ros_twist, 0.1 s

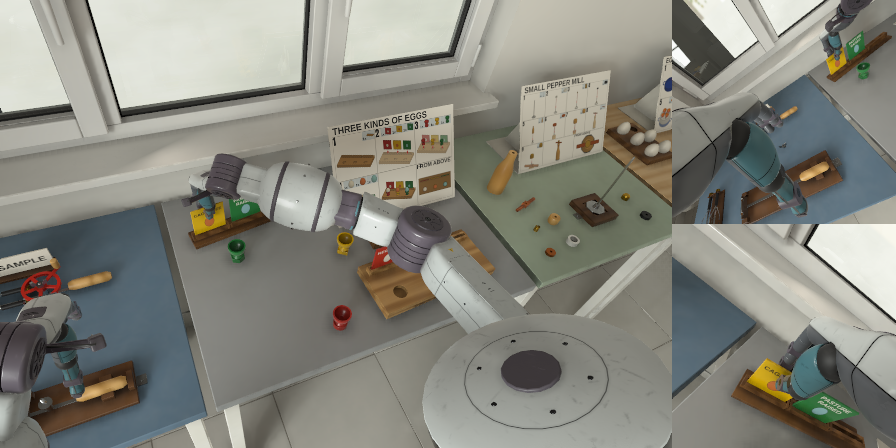R 970 200 98, 3 1 -100, 99 14 3, 0, tips 21 49 153, 30 68 155, 6 68 155. L 579 507 261, 0 0 -100, -100 0 0, 119, tips 21 14 152, 30 -130 154, 6 -130 154. Base. Camera 110 312 1022, 57 -34 -75, -41 -91 10

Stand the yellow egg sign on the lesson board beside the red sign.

right_twist: {linear: {x: 0.000, y: 0.001, z: 0.095}, angular: {x: 0.00, y: 0.00, z: 0.00}}
right_gripper: {position: 0.000}
right_thumb: {thumb_x: 0.000, thumb_y: 0.000, thumb_z: 0.000}
right_index: {index_x: 0.000, index_y: 0.000, index_z: 0.000}
right_middle: {middle_x: 0.000, middle_y: 0.000, middle_z: 0.000}
left_twist: {linear: {x: 0.000, y: 0.000, z: 0.000}, angular: {x: 0.00, y: 0.00, z: 0.00}}
left_gripper: {position: 0.119}
left_thumb: {thumb_x: 0.000, thumb_y: 0.000, thumb_z: 0.000}
left_index: {index_x: 0.000, index_y: 0.000, index_z: 0.000}
left_middle: {middle_x: 0.000, middle_y: 0.000, middle_z: 0.000}
cmd_vel: {linear: {x: 0.000, y: 0.000}, angular: {z: 0.00}}
